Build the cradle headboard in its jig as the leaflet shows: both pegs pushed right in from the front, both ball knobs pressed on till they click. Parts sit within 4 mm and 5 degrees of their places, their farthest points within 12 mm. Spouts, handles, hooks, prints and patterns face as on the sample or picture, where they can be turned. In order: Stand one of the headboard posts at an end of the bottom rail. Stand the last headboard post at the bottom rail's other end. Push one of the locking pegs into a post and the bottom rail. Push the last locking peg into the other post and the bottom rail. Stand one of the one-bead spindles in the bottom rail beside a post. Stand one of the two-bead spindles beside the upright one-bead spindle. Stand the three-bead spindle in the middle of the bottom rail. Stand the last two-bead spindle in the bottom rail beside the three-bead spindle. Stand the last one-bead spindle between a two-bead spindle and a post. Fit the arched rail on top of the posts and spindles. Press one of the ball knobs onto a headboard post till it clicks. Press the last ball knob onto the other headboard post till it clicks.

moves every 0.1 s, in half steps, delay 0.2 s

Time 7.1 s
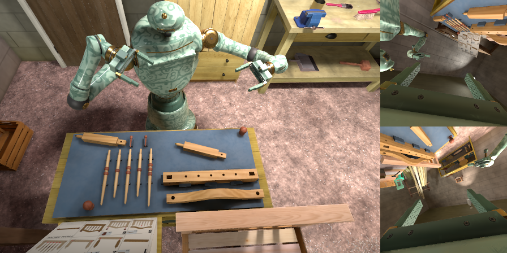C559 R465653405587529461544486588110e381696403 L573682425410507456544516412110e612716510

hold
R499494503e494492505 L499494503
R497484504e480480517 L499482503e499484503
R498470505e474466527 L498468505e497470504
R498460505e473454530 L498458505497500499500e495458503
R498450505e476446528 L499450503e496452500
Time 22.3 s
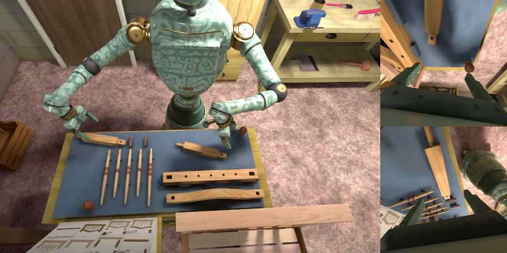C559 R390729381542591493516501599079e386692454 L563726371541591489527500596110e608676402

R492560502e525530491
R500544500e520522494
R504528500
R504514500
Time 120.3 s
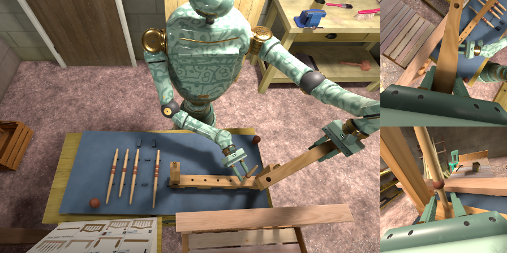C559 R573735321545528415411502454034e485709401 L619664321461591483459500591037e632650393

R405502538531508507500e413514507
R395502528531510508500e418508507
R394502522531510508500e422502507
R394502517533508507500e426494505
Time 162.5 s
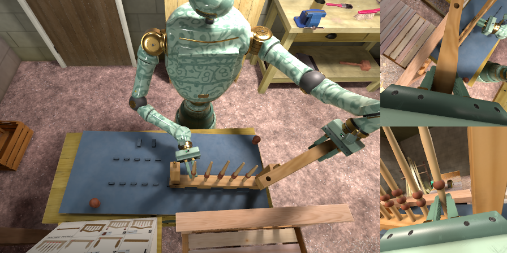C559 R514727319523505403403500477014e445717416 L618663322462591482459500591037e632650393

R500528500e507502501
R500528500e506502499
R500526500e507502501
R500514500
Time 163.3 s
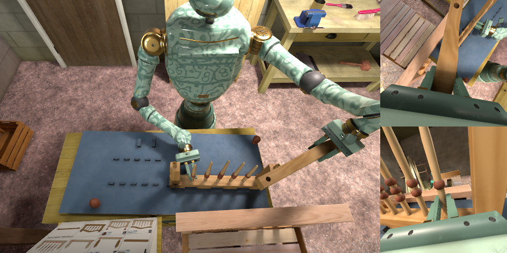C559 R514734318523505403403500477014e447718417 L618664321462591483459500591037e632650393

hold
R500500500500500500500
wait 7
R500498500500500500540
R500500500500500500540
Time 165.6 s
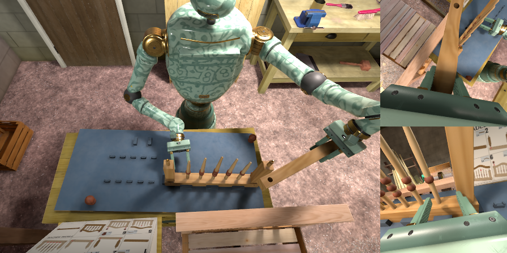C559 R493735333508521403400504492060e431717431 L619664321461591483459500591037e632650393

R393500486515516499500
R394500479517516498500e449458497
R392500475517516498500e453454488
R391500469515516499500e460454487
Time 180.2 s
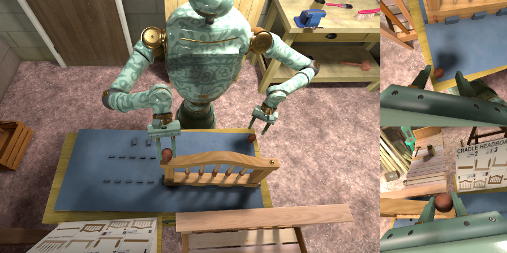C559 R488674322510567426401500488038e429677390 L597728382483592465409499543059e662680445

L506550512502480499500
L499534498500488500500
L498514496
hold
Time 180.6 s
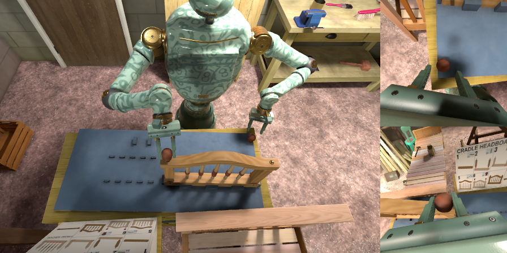C559 R488674322509567426401500488038e429677390 L600741387490593464403499526059e662682452

hold
L500500500
hold
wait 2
R499506498500502500500
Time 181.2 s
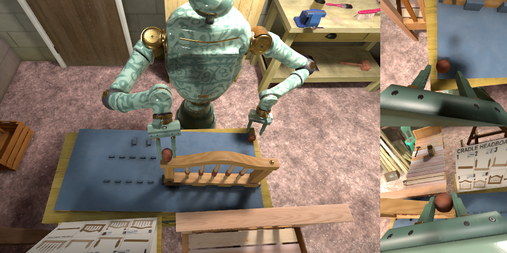C559 R488675322509567426401500488038e429677390 L600742386490593463403499524059e661684452

R500512496
R501512497
R503510501
R501514502
R499522503
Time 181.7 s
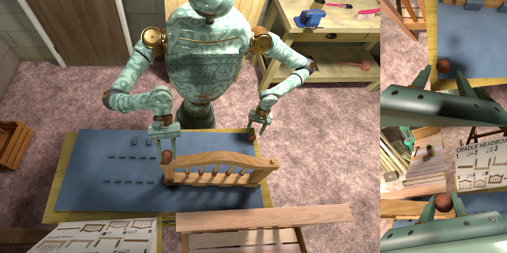C559 R488677321509567426401500489038e429678391 L599742386490593463403499525059e661684452

R498526501
R500526500
R500528500
R501530497
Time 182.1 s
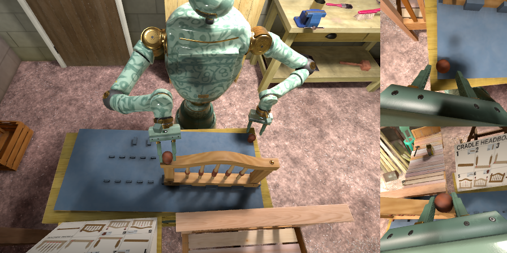C559 R488680321509566426401500489038e428680392 L599742387490592463403499525059e661684452

R501532497
hold
hold
R501522497
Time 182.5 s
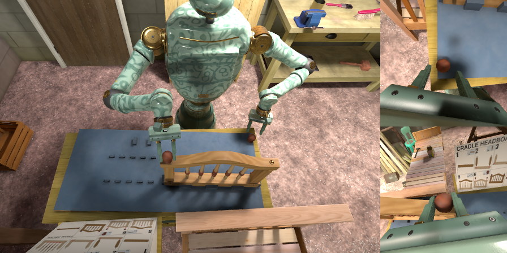C559 R488680322509565425401500489038e428681393 L600742387490592463403499525059e661684452

R501512497
R501504497
R501498497
R500496500
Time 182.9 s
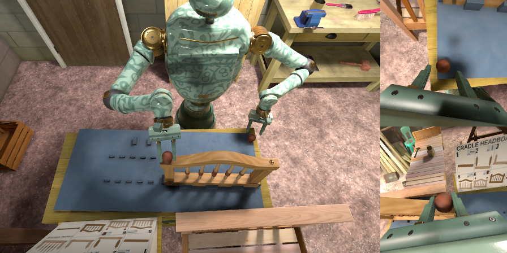C559 R488680322509566425401500489038e428681392 L599742387490592463403499525059e661684452

hold
hold
L500506500
L500516496
L497528490
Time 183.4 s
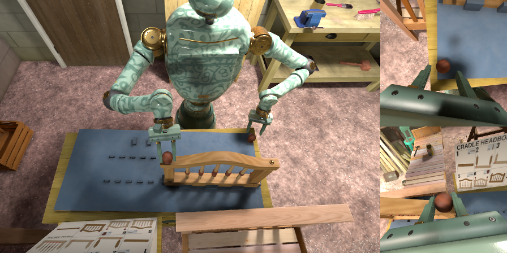C559 R488680321509567426401500489038e428680392 L599742386490593463403499525059e661684452

L498536488502498499500
L498536488
L498532488
L498524492
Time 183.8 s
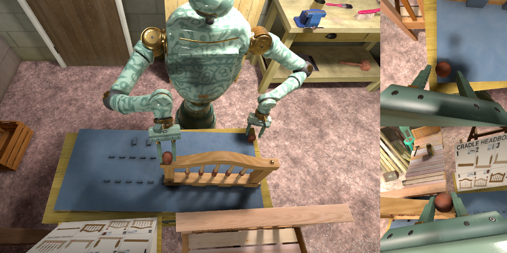C559 R488680321509567426401500489038e428680392 L599748384491593464403499524059e659689451

L500514496
L499506498
hold
hold
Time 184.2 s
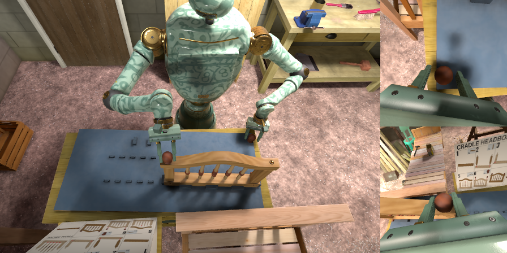C559 R488680321509567426401500489038e428680392 L599754382491593464403500524059e657693451

R501498502
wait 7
R501498502500500500518 L501500502500500500460
L501500502500500500460
L500500500500500500460
L498498501500500500461
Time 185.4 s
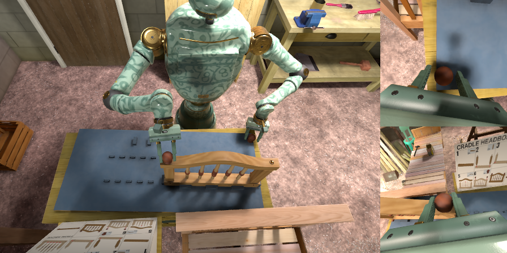C559 R488680321509567426401500489044e429680392 L599754382491593464403500524059e656693451

hold
L500490500
L500474500500498500500
R497490504 L499450494500496500500
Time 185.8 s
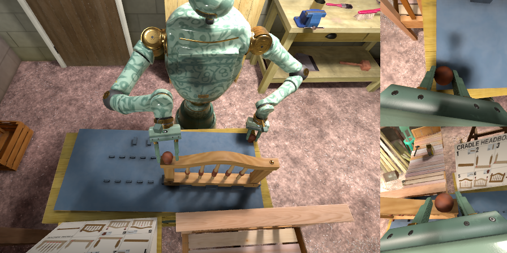C559 R488680321509567426401500489056e429680392 L599754382491593464403499524038e657693450

R498476510 L496428479500496500500
R498456517 L493416465500496500500
R495436525 L493414456500494500500
R495428530 L490414451500494500500
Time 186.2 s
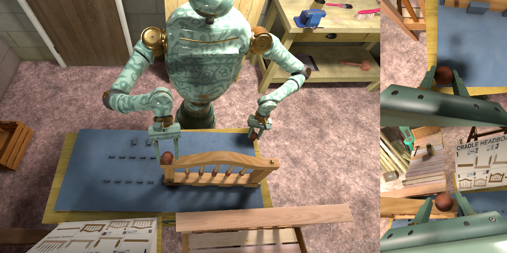C559 R488678322509567426401500489056e428679391 L598743380492593464402500521038e658690447

R497428529 L490414447500494500500
R499440523 L489416445500494500500
R498456517 L488418443500494500500
R498476510 L490418442500494500500
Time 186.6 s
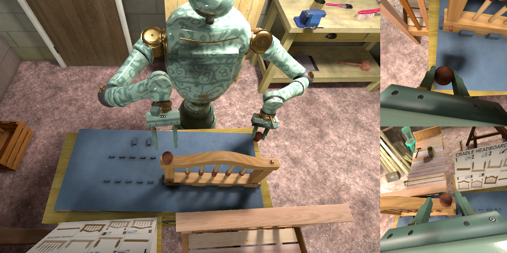C559 R487661329509567426401501489056e427666388 L597722367494593464401500516038e654687430

L491418444500496500500
R500498500 L490416442498496501500
L488418443498494501500
L488418443499494498500e466456439
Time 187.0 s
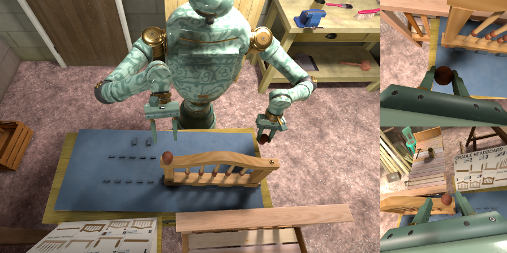C559 R487657331509567426401501489056e426663388 L595706356495593464401500513038e650681418

L489420440499494498500
L489424436500494500500
L490428433498494501500
L492440432497494499500
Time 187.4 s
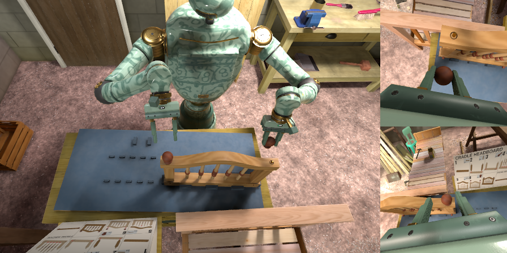C559 R487657330509567426401501489056e426663388 L592686341497593464400500508038e641667402

L493458431497494499500
L494484442498494501500e452496469
L498506458498496501500
L501514477
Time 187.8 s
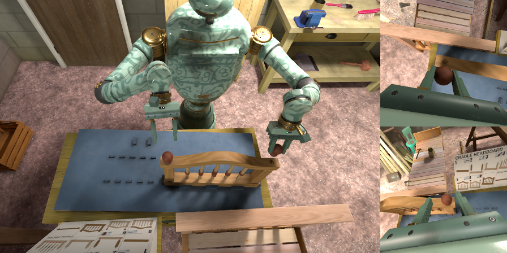C559 R487657330509567426401501489056e426663388 L591676327499593464400500504038e633660394

L501508493499498498500
hold
R499498503
hold
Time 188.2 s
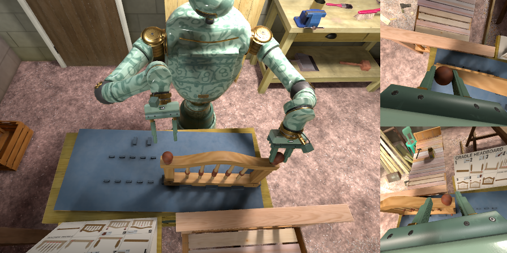C559 R487657330509567426401501488056e426663388 L590677321500593463400500502038e628662392

hold
hold
L499504503499500503500
L497508504497500504500
L499510503
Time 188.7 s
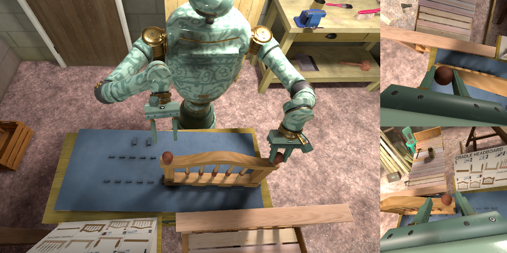C559 R487657331509567426401501489056e426663388 L590677321500593463400501502038e628662392

L500510500
L500516500
L499522503
L501526502500500500500
